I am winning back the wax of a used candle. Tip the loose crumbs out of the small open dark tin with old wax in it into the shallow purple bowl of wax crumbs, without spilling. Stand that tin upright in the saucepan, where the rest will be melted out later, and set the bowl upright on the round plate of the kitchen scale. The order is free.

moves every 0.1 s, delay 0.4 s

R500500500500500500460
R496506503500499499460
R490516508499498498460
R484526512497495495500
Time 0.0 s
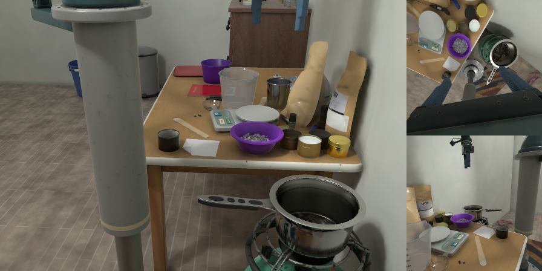C526 R546531462500600500566500425110

R480533515495491492460
R478536516494488489460
R478536517494487488466
R478536517494488488500
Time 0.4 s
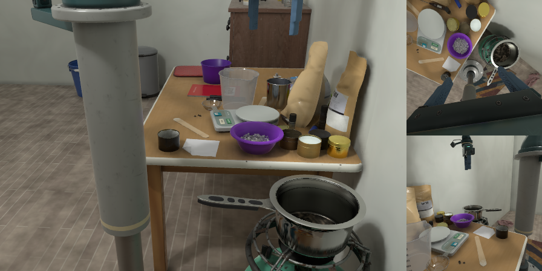C526 R543536465502600499567498426093

R478536518494488488500
R478536518494487488500
R479535518494487488500
R478536518494488489500
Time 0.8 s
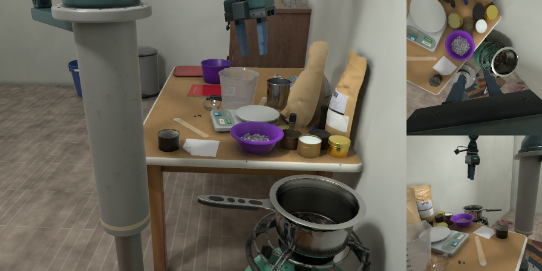C526 R535550471519598492577481439036

R479535518494488489500
R480536518494488488500
R481538517494487488500
R485539516494488488500
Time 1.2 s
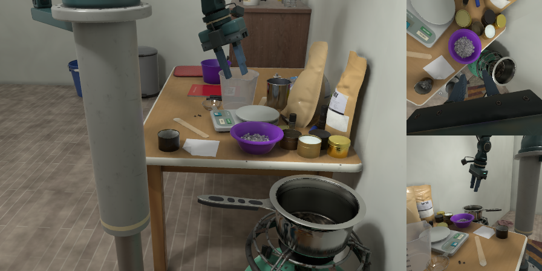C526 R525566479537592489582462457036

R490540514494488489500
R497536510495490491500
R504532505496492493500
R508526502498495495500
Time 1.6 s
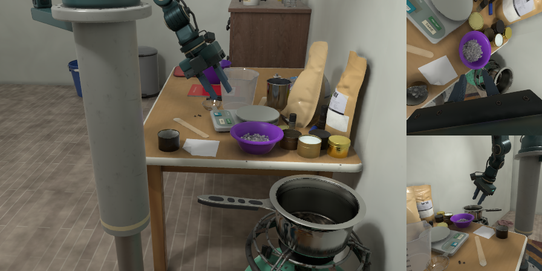C526 R517581486554583489580445476036

R508518500499498498500
R505509499
R502503499500500500500
hold
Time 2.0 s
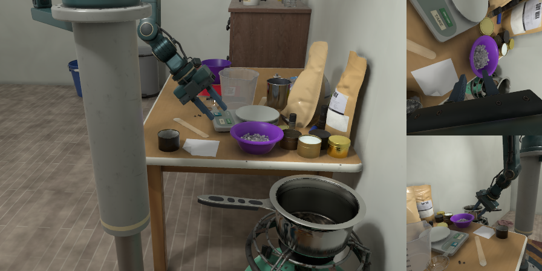C526 R517596490565575492574434490036

hold
R501501500
R507507500
R514515499500499500500
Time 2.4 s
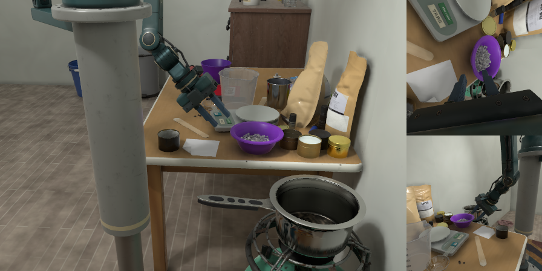C526 R518600489566574492574433491036

R518520498
R519521498
R516518498
R512514498
R508509499
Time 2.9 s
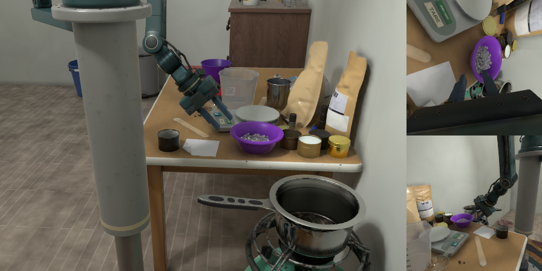C526 R521603489566574492574433491036

R505505500
hold
hold
R500500500500500500474
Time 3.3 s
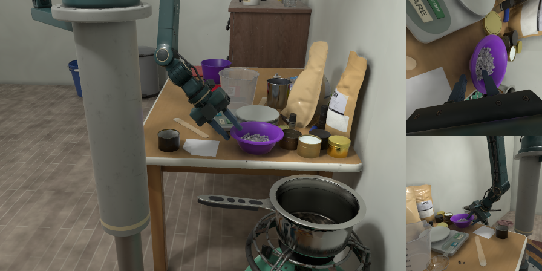C526 R528610488566574492574433491036

hold
hold
hold
R499499500500500500496
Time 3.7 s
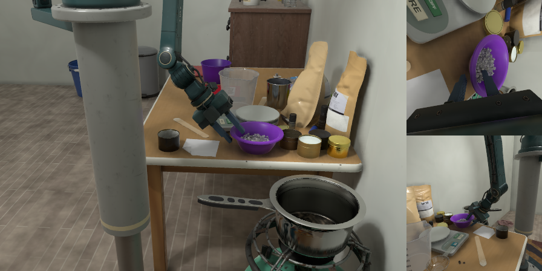C526 R529612488566574493574433491036

R499494500
R500487502
R501477504
R501470504
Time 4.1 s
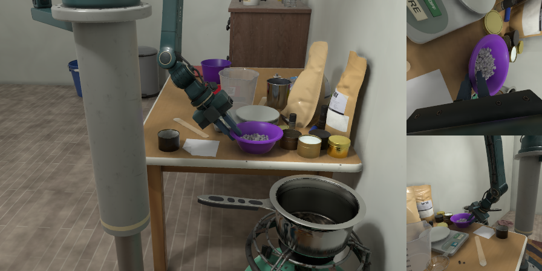C526 R529612488567574493574433491013

R501471504
R501478503
R500488502
R500496500
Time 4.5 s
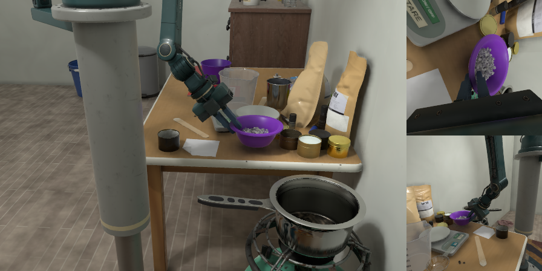C526 R529605489566575493574433491013

hold
hold
R502499513
R505499527
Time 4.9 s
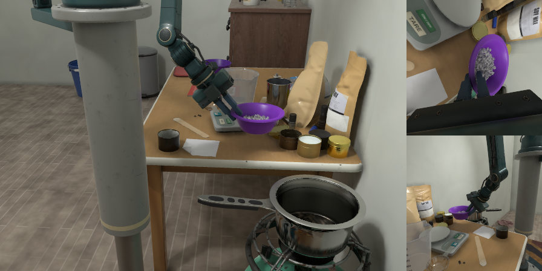C526 R529597491566575493574433491013

R507499541
R507499546501500499500
R508499550
R508499551
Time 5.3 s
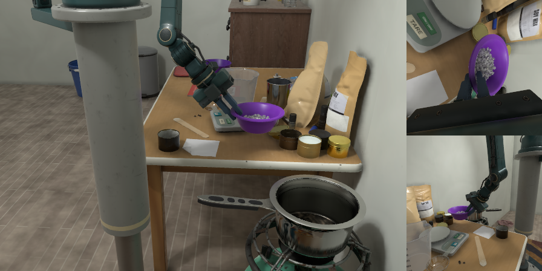C526 R530597494566574493574433491013

R508500550501499500500
R507502547
R506505541
R505507533
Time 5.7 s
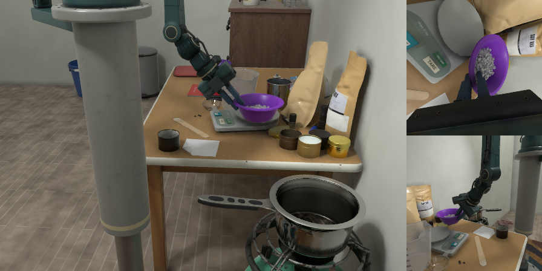C526 R533597513567574493573433491013

R504510520
R502511509
R500509503
R500505502
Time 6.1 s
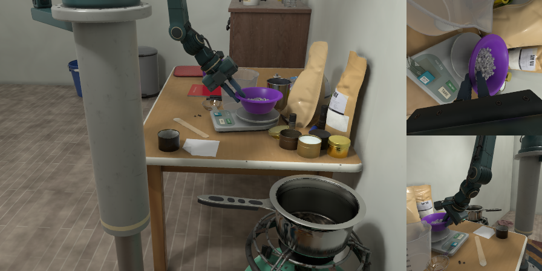C526 R536598532567574494574433491013

hold
hold
hold
hold
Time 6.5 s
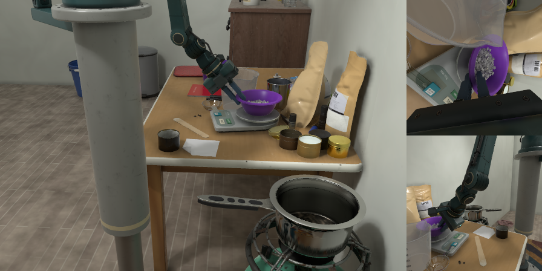C526 R537602536567574494574433491013

R500501499500501500524
hold
hold
hold
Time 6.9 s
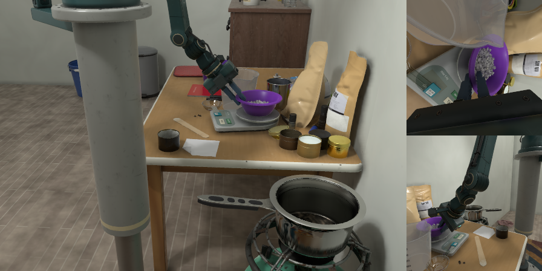C526 R537602536567574494573433491013

hold
hold
hold
hold
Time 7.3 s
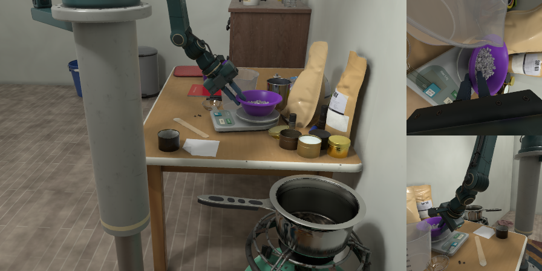C526 R537603536567574493573433490026

R495494501
R488486501
R476477500499501502500
R467472497497502505540
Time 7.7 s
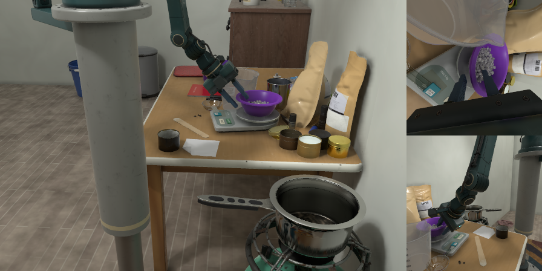C526 R537603535567574493573433490037

R459479485494506512540
R455490472490511520540
R455500462488513524540
R455505459487513525540
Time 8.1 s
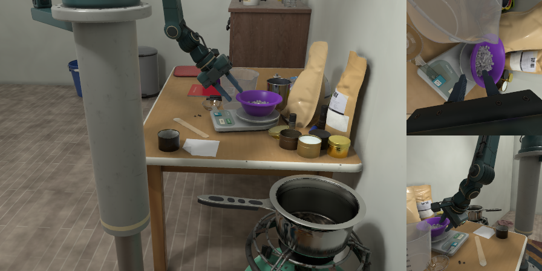C526 R530596536566575492575434490037

R454507457487513525522
R454506457487513525500
R455505458487513525500
R457506460488513524500
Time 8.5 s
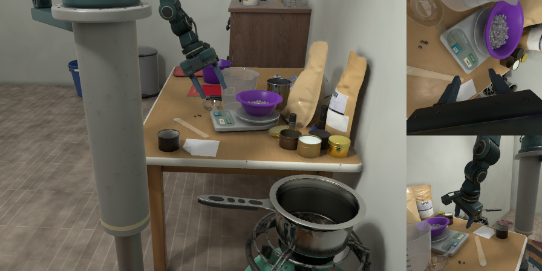C526 R511592524541587473588455486075

R464511465489511521500
R473514471491509516500
R484515480495505510500
R492513487498503505500
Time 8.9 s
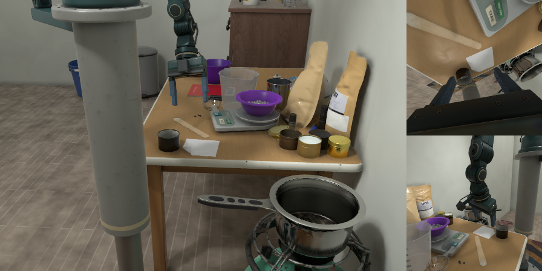C526 R493594506503588453595484475087

hold
R500502499
hold
hold
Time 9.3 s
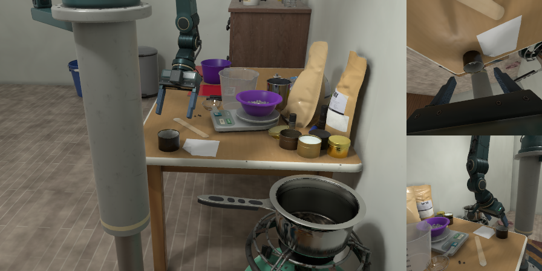C526 R483600496481581445594499466087

R498508495
R495516489500500501500
R494521485
R494522485
R495519487
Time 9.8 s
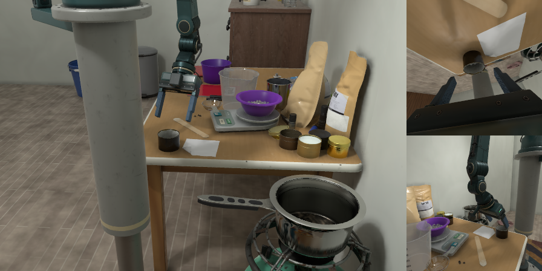C526 R483601495480581445594500465087

R496514490
R498509494
R499506496
hold
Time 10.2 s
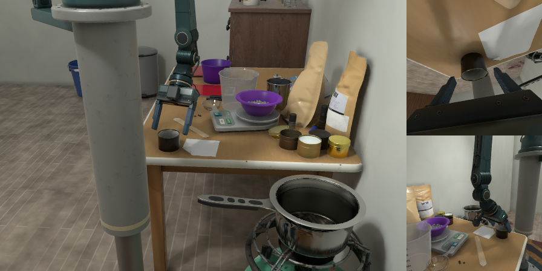C526 R480610489479581445594501465087

hold
R500500500500500500471
hold
hold
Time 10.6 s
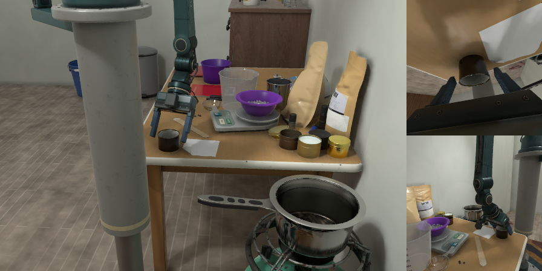C526 R479613486479581445594501465087

hold
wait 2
R500499500
R501494501500500500494
R502488501
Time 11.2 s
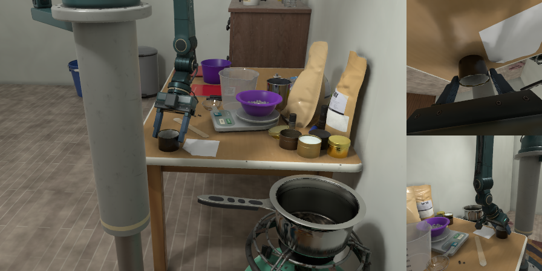C526 R479613486479581445594501465062

R505480502
R506475502
R506475502
R504481501
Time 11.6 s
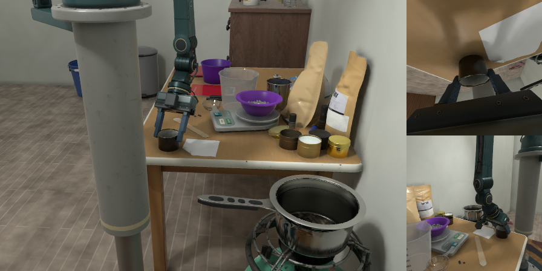C526 R479613486479581445594501465062

R502490501
hold
hold
hold
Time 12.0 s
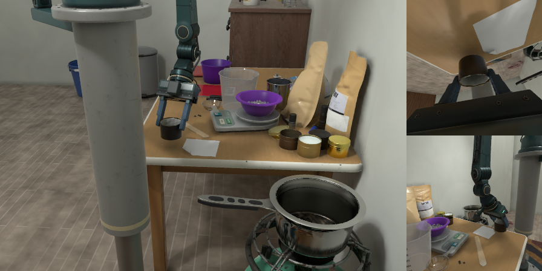C526 R481603487479581445594501465062

R511492507504501498500
R524484514508503496500
R535477521512505494500
R541475525515505493500
R545474528517505492500
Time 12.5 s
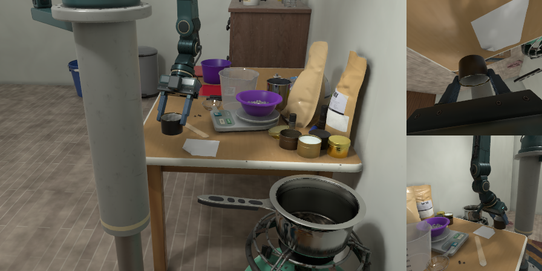C526 R482601487479581445594501465062

R547477530518506492500
R548481531518506491500
R550484532518506490500
R551488534519506489500
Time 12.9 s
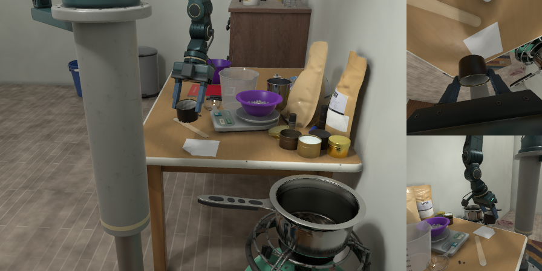C526 R495592495483590460592500460062

R552492535520507488500
R551495537520507487500
R550497538520507487500
R547498538521507485500
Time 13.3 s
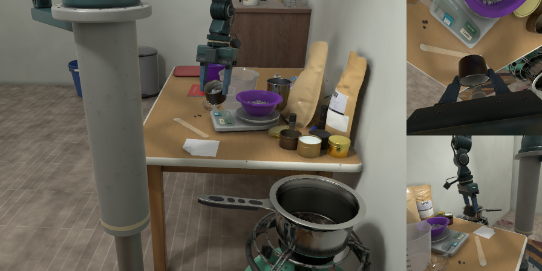C526 R515584508493599486588500452062

R544499536523507483500
R535502532524505482500
R528505526524504481500
R517507517522503482500
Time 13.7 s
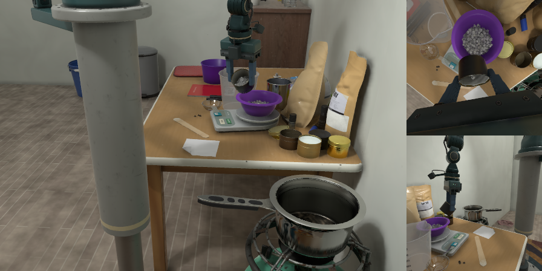C526 R536581524510598514583500444062

R509508510521502483500
R502507503519501484500
R498505499518500485500
R497501498516500486500
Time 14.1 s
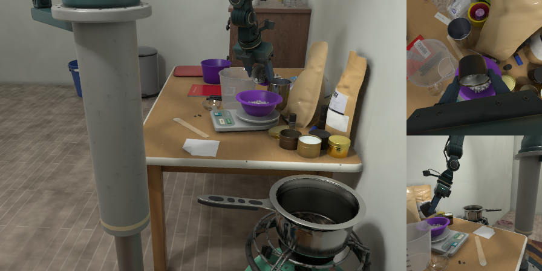C526 R552582537536583543577500437062

R497500497515500487500
R497500497514500488500
R497500497513500488500
R497499498512500489500
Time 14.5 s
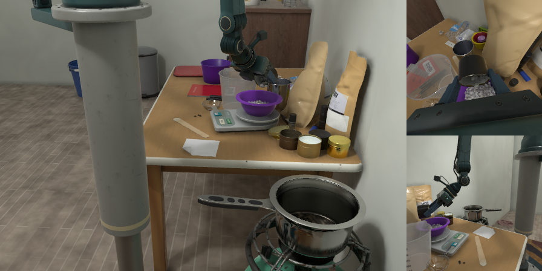C526 R554584539553557563576500435062

R497498497512500490500
R498497497511500491500
R498496497511500491500
R498495498511500491500
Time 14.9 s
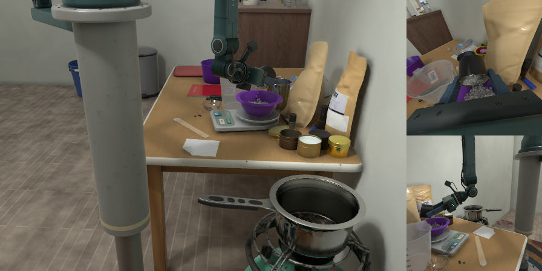C526 R553584538561533572576500435062

R498495497511500491500
R498493497510500491500
R498492498510500491500
R498493499508500493500
